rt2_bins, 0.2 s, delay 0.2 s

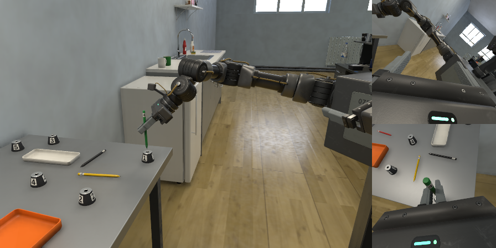R 754 -449 128, 71 -21 -67, -27 -96 2, 8. L 420 78 324, -28 -96 -7, -88 23 41, 110. Base. Camera 1007 449 486, -41 -85 -35, -90 43 0

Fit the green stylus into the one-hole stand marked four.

0 128 128 132 128 128 128 255 128 128 128 128 128 128 0 128 128 128
